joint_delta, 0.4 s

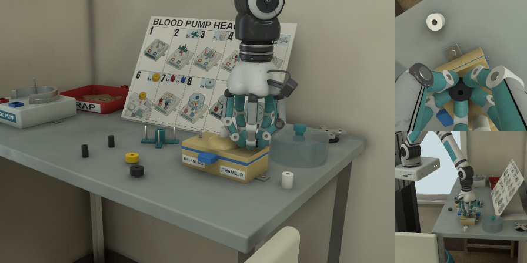R joints 24 41 98 0 41 -138, 573 -225 73, 1 -1 -100, -42 91 -1, 19, tips 0 -18 146, 16 -5 146, 10 14 146, -10 14 145, -18 -6 146. Torso joints 737. Base. Camera 2 -778 337, 59 75 -30, 79 -62 2

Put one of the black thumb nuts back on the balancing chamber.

R502501498504504976485t500520488i472504481m481479481r518479482l527509481 B500500500
